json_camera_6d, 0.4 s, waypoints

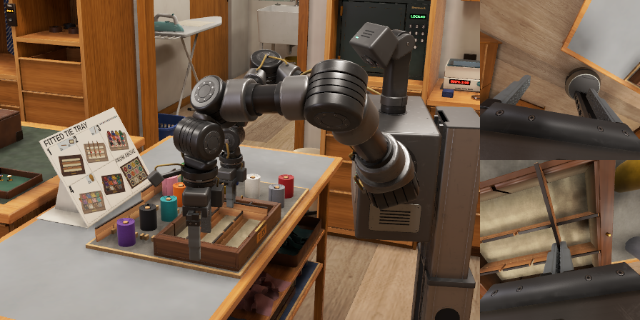R -27 128 2034, 0 94 34, 37 -31 88, 4. L -77 156 1320, 0 94 34, 12 -33 93, 110. Base. Camera 894, 0 -94 -34
{"right": {"position": [-0.027, 0.128, 2.034], "rotation": [-0.930, -0.126, 0.345, 0.368, -0.315, 0.875], "gripper": 0.004}, "left": {"position": [-0.077, 0.156, 1.320], "rotation": [-0.992, -0.045, 0.116, 0.124, -0.333, 0.935], "gripper": 0.110}, "base": [0.000, 0.000, 0.000]}

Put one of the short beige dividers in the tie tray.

{"right": {"position": [-0.027, 0.151, 2.042], "rotation": [-0.930, -0.128, 0.346, 0.368, -0.314, 0.875], "gripper": 0.000}, "left": {"position": [-0.077, 0.156, 1.320], "rotation": [-0.992, -0.046, 0.116, 0.124, -0.333, 0.935], "gripper": 0.110}, "base": [0.000, 0.000, 0.000]}
